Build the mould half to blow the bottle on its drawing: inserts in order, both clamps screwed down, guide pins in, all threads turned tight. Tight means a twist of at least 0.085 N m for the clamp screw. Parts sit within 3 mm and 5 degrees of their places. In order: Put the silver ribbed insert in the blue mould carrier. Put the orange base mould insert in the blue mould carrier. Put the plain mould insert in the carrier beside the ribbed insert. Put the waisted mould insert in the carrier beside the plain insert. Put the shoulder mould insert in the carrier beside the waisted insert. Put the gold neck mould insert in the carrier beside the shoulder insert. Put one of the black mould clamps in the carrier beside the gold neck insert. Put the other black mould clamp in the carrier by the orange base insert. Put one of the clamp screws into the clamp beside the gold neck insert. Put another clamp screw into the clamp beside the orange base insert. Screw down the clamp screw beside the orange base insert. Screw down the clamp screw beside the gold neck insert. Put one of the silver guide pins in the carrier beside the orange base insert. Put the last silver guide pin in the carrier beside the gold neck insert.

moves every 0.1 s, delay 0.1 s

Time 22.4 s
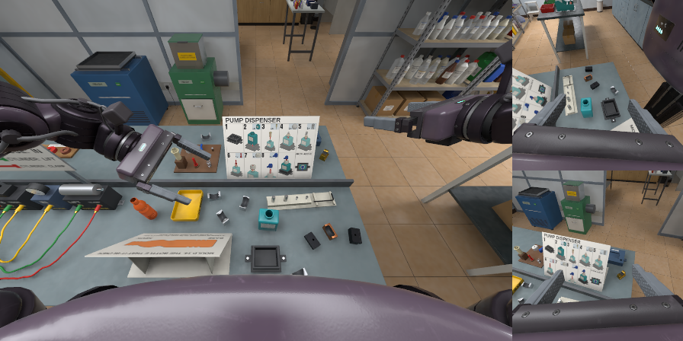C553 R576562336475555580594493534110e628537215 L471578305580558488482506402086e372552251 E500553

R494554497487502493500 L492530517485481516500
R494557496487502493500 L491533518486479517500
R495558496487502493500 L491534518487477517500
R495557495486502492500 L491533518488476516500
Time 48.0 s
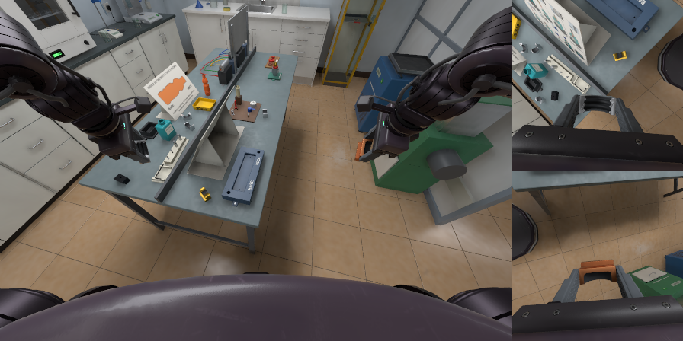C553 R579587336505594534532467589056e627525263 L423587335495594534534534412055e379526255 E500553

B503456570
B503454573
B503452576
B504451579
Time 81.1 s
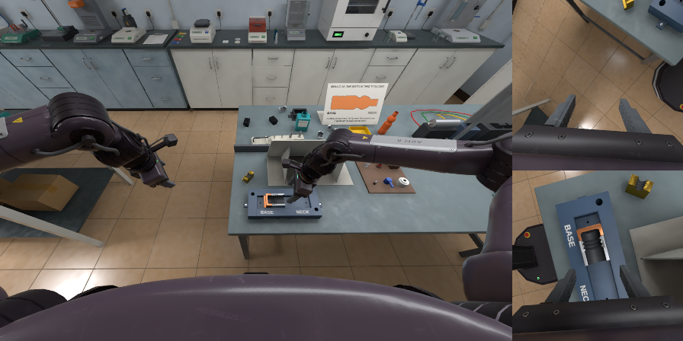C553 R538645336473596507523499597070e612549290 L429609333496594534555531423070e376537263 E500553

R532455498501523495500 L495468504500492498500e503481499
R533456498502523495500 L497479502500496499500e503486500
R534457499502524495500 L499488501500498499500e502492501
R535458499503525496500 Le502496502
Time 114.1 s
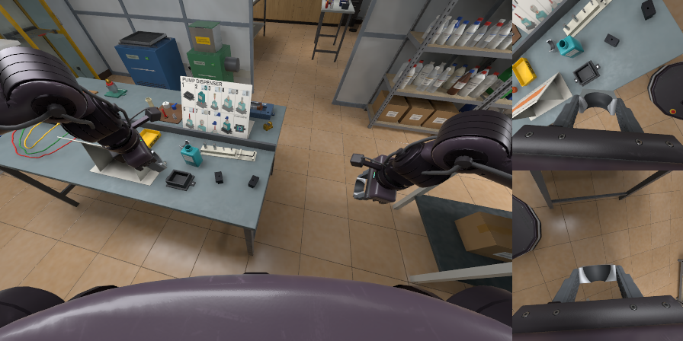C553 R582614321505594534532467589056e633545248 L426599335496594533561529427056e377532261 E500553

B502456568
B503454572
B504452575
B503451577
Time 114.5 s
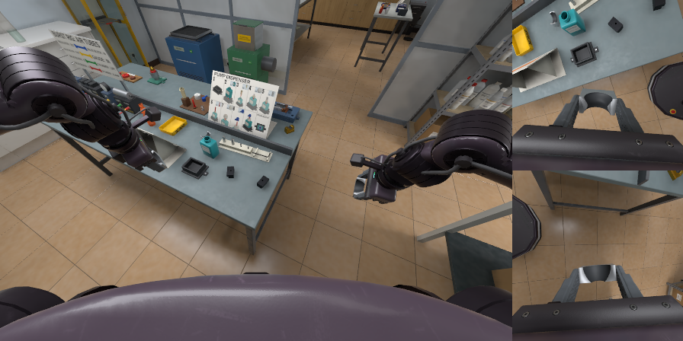C553 R582614321504594534533467589056e633545249 L426599335496594533561529427056e377532262 E500553

B503450579
B504449580
B504448582
B504448583
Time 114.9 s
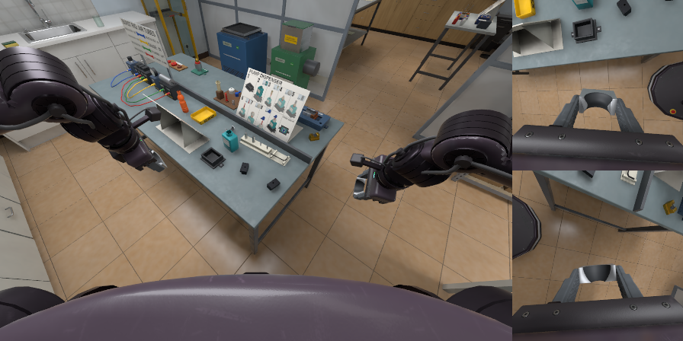C553 R582614321504594534533467589056e633545249 L426599335496594533561529427056e377532262 E500553

B504448582
B504449580
B504449579
B504450578
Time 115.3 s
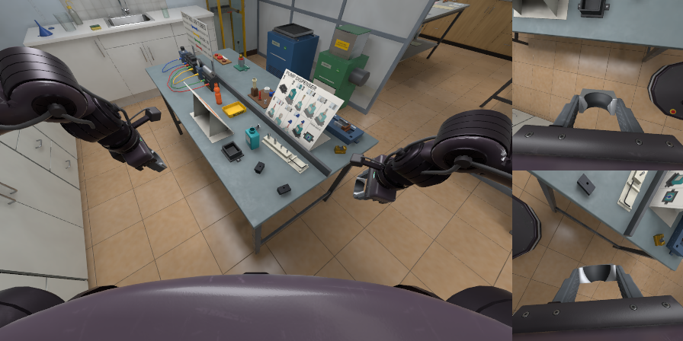C553 R582614321504594534533467589056e632545249 L426599335496594533561529427056e377532262 E500553

B503452575
B503455572
B503457569
B503459565
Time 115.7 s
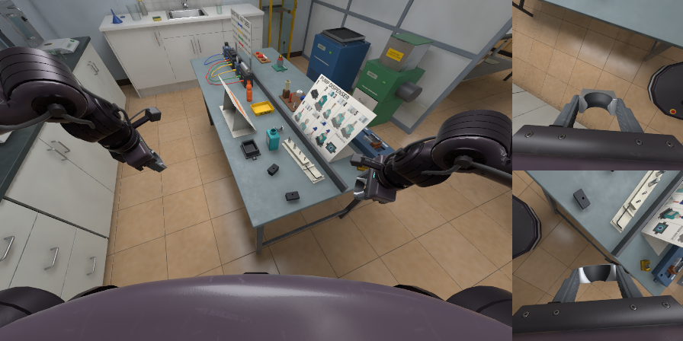C553 R582614321504594534533467589056e632545249 L426598335495594533561529427056e376532262 E500553

B502461560
B502465555
B501468550
B501471545
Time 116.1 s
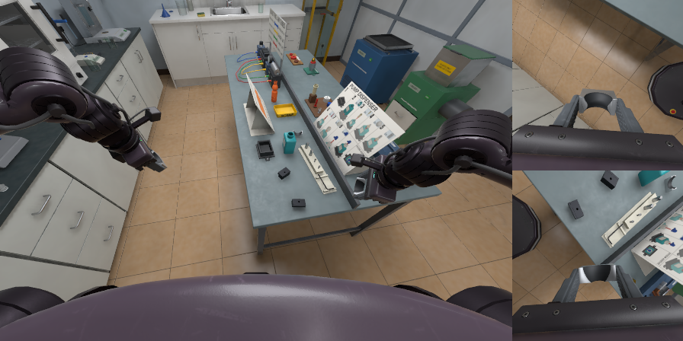C553 R582614321504594534533467589056e632545248 L426598335495594533561529427056e376532261 E500553

B501475540
B501479533
B500483526
B500487520
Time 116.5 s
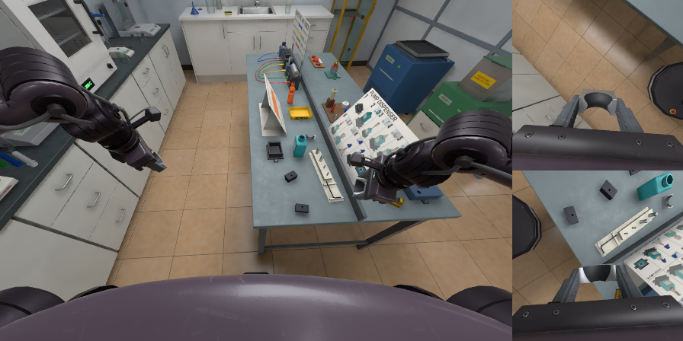C553 R582614321504594534533467589056e632545248 L426599335495594533561529427056e376532261 E500553

B500492514
B500496508
B500498502
B500496500
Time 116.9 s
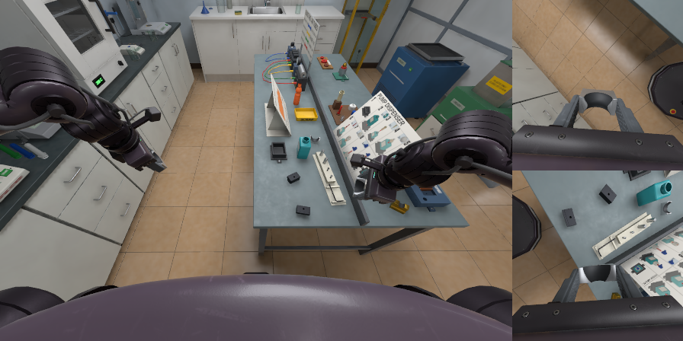C553 R582614321504594534533467589056e632545248 L426599335496594533561529427056e376532261 E500553

B500492500
B500487500
B500483500
B500479500
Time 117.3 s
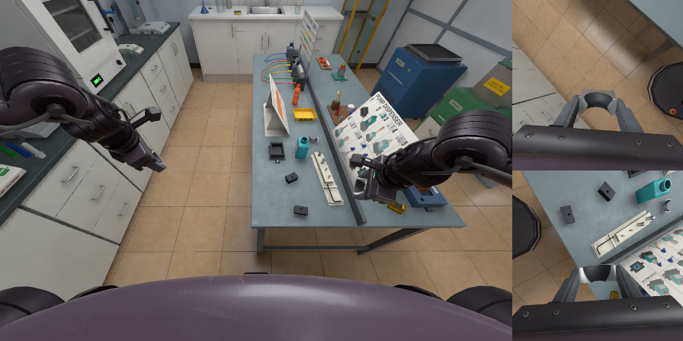C553 R582614321505594534532467589056e633545248 L426599335496594533561529427056e377532261 E500553

B500475500
B500471500
B500467500
B500464500
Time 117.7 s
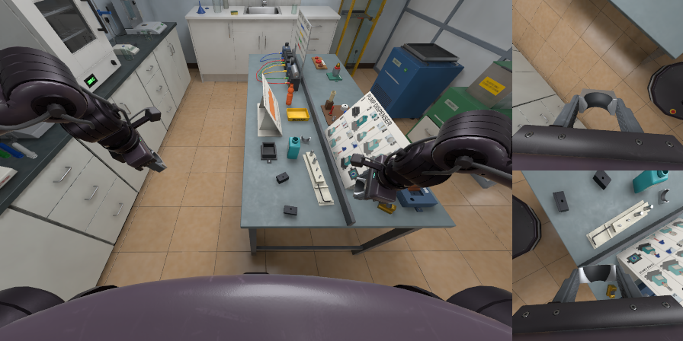C553 R582614321505594534532467589056e633545248 L426599335496594533561529427056e377532261 E500553

B500460500
B500457500
B500454500
B500451500
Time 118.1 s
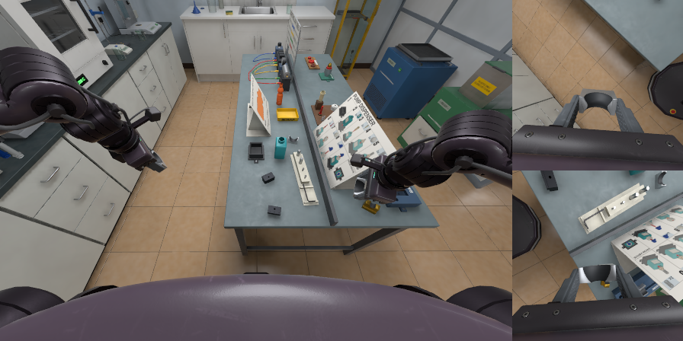C553 R582614321505594534532467589056e633545248 L426599335496594533561529427056e377532261 E500553

B500448500
B500445500
B500443500
B500441500
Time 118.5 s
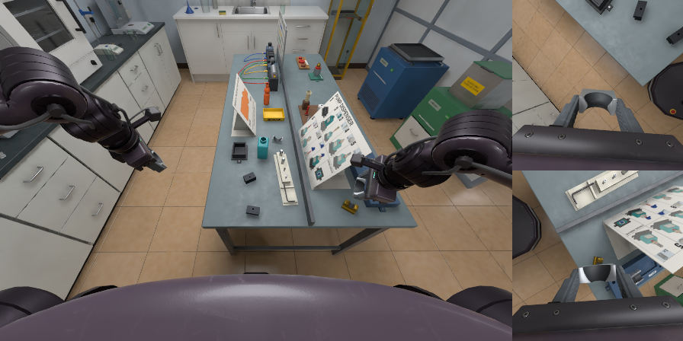C553 R582614321504594534532467589056e633545248 L426599335496594533561529427056e377532261 E500553

B500439500
B500438500
B500437500
B500436500
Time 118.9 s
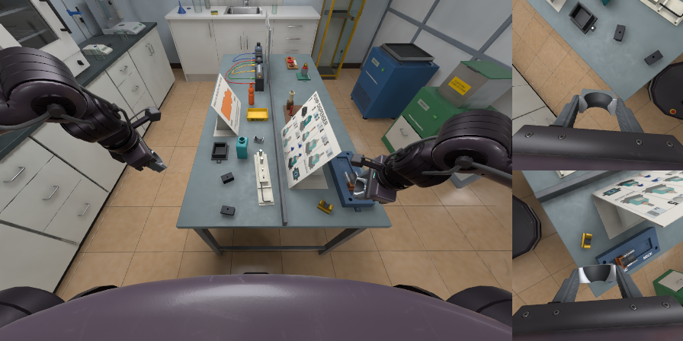C553 R582614321504594534533467589056e633545248 L426599335496594533561529427056e377532261 E500553

B500434500
B500434500
B500434500
B500434500
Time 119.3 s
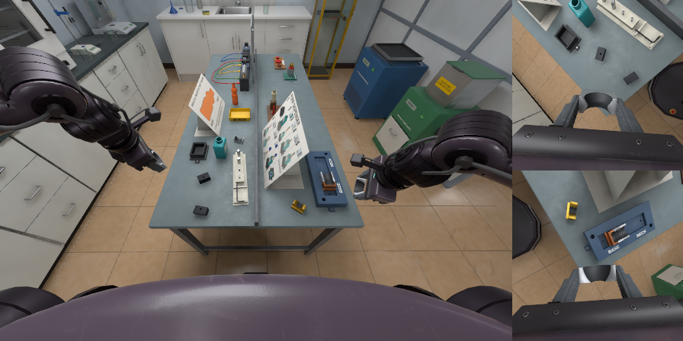C553 R582614321504594534533467589056e632545248 L426599335495594533561529427056e376532261 E500553

B500434500
B500435500
B500437500
B500438500
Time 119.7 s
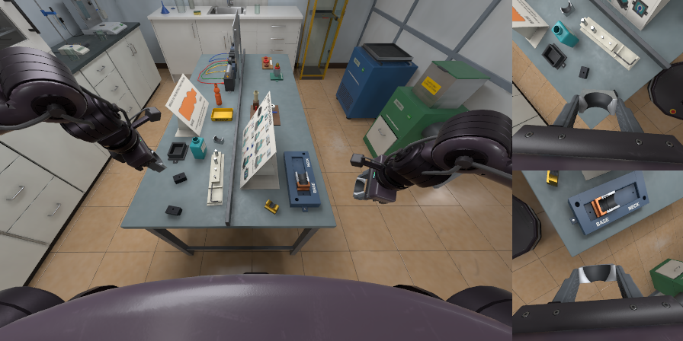C553 R582614321504594534533467589056e632545248 L426599335495594533561529427056e376532261 E500553

B500439500
B500440500
B500442500
B500445500
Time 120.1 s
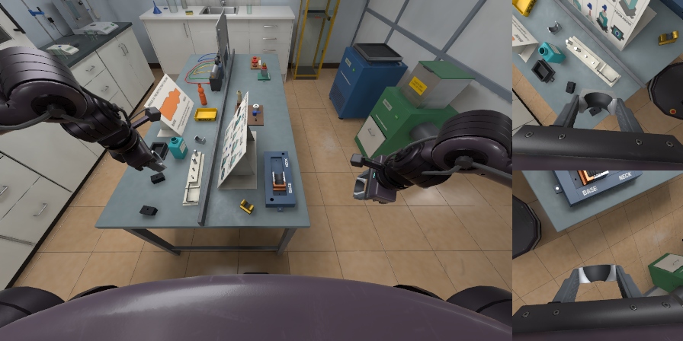C553 R582614321504594534533467589056e632545248 L426599335495594533561529427056e376532261 E500553

B500447501
B500449501
B500452500
B500456500
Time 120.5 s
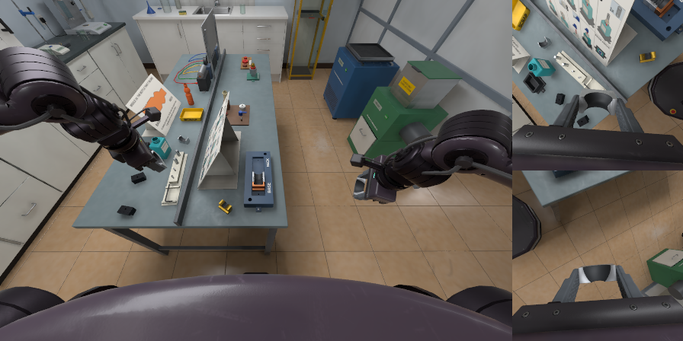C553 R582614321504594534533467589056e632545248 L426598335495594533561529427056e376532261 E500553

B500459500
B500462500
B500466500
B500470500
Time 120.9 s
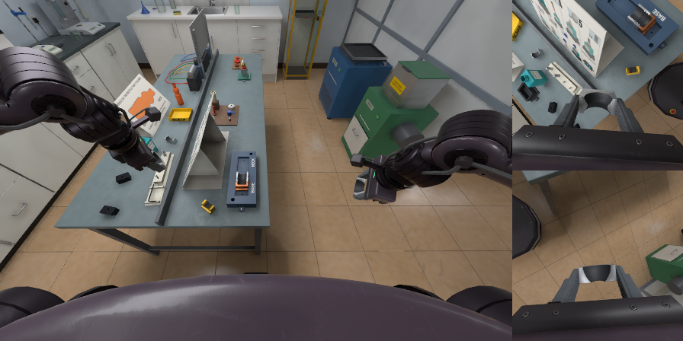C553 R582614321504594534533467589056e632545248 L426598335495594533561529427056e376532261 E500553

B500474500
B500477500
B500481500
B500486500
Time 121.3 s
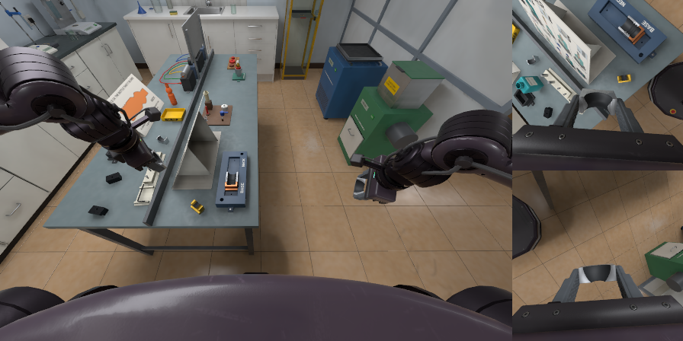C553 R582614321504594534533467589056e632545248 L426598335495594533561529427056e376532261 E500553

B500490500
B500494500
hold
B500498504
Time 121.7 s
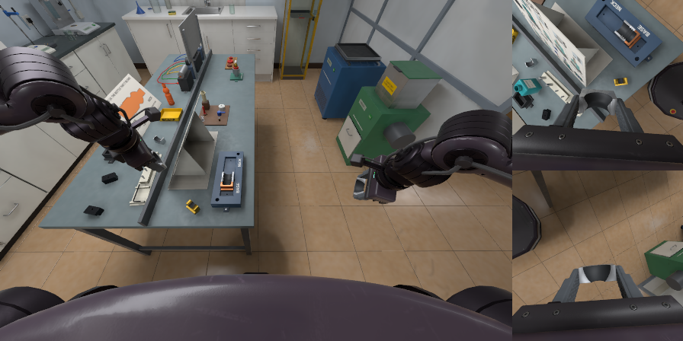C553 R582614321504594534533467589056e632545248 L426598335495594533561529427056e376532261 E500553

B500494511
B500489518
B500484524
B501480531
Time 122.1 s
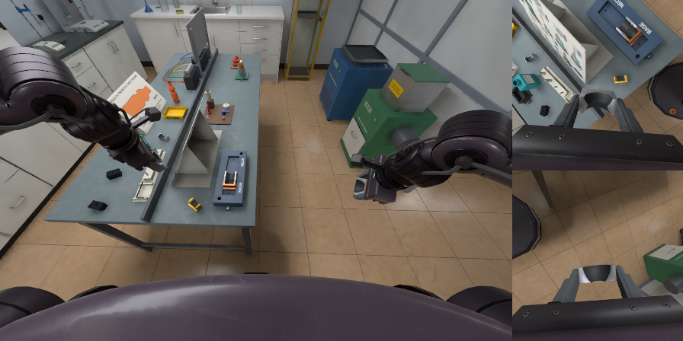C553 R582614321505594534532467589056e633545248 L426599335496594533561529427056e377532261 E500553

B501477537
B501473542
B501470548
B502467553
